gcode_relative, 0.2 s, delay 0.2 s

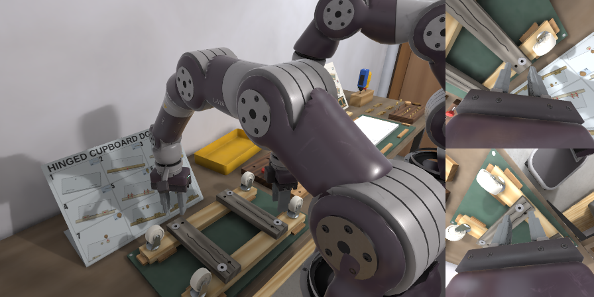R 370 -104 122, 0 0 -100, -82 57 0, 36. L 563 118 122, 0 0 -100, 82 58 0, 36. Base. Camera 7 446 636, 65 -60 -47, -69 -72 -3

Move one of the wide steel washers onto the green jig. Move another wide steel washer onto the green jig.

T1 G91 G1 X1.7 Y0.3 Z-27.7 A0.0 B-0.2 C-0.2 S36.2
T2 G91 G1 X4.5 Y-0.6 Z-28.3 A-0.1 B0.0 C-0.5 S36.2
